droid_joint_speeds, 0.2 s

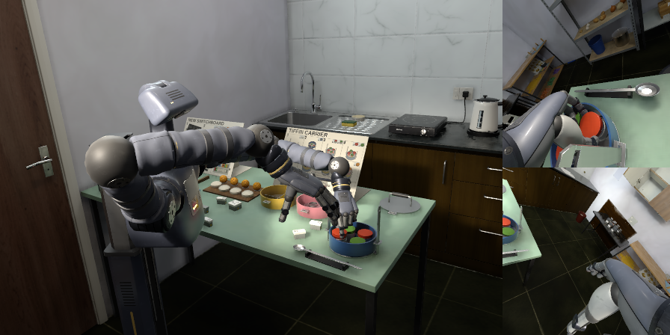R joints -6 130 26 121 105 -56 50, 462 -270 324, 0 0 -100, 100 0 0, 96, tips 15 -12 123, 21 106 124, 4 106 125, -13 107 122, -28 104 102. L joints 82 39 -89 78 114 -61 -54, 583 131 68, 0 0 -100, -9 100 0, 29, tips 16 -16 124, 15 -76 125, 6 -45 63, -10 -43 56, -22 -42 51. Torso joints 628. Base. Camera 440 -1147 764, -11 94 -33, 99 9 -7

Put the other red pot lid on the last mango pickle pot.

[0.00, 0.00, 0.00, 0.00, 0.00, 0.00, 0.00, 0.00, 0.000, 0.000, 0.000, 0.000, 0.000, 0.000, 0.000, 0.000, 0.000, 0.000, 0.000, 0.000, 0.000, 0.000, 0.000, -0.09, -0.02, 0.00, -0.04, -0.03, 0.05, -0.06, 0.86, 0.000, 0.000, 0.000, 0.000, 0.000, 0.000, 0.000, 0.000, 0.000, 0.000, 0.000, 0.000, 0.000, 0.000, 0.000, -0.001, 0.000, 0.000, 0.00]
